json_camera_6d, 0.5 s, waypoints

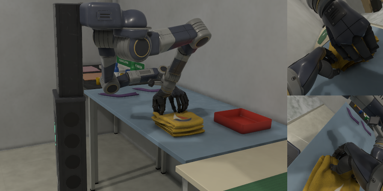R 79 91 1666, 3 99 16, -44 -13 89, 26, tips 15 26 125, 21 67 126, 4 67 125, -12 68 122, -28 70 109. L 177 79 1722, 15 99 6, -50 2 87, 26, tips 15 -27 125, 21 -67 126, 4 -68 125, -13 -67 122, -27 -70 109. Base. Camera 564, 2 -97 -25
{"right": {"position": [0.079, 0.091, 1.666], "rotation": [-0.897, 0.094, -0.433, -0.442, -0.129, 0.888], "gripper": 0.026, "thumb": [0.015, 0.026, 0.125], "index": [0.021, 0.067, 0.126], "middle": [0.004, 0.067, 0.125], "ring": [-0.012, 0.068, 0.122], "little": [-0.028, 0.070, 0.109]}, "left": {"position": [0.177, 0.079, 1.722], "rotation": [-0.855, 0.157, -0.495, -0.499, 0.019, 0.867], "gripper": 0.026, "thumb": [0.015, -0.027, 0.125], "index": [0.021, -0.067, 0.126], "middle": [0.004, -0.068, 0.125], "ring": [-0.013, -0.067, 0.122], "little": [-0.027, -0.070, 0.109]}, "base": [0.000, 0.000, 0.000]}

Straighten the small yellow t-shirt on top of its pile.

{"right": {"position": [0.079, 0.093, 1.666], "rotation": [-0.896, 0.093, -0.434, -0.443, -0.130, 0.887], "gripper": 0.011, "thumb": [0.015, 0.030, 0.124], "index": [0.021, 0.055, 0.125], "middle": [0.004, 0.058, 0.125], "ring": [-0.012, 0.058, 0.122], "little": [-0.028, 0.060, 0.109]}, "left": {"position": [0.177, 0.080, 1.722], "rotation": [-0.855, 0.156, -0.495, -0.499, 0.017, 0.866], "gripper": 0.006, "thumb": [0.015, -0.037, 0.124], "index": [0.021, -0.055, 0.125], "middle": [0.004, -0.057, 0.125], "ring": [-0.013, -0.055, 0.122], "little": [-0.028, -0.060, 0.109]}, "base": [0.000, 0.000, 0.000]}
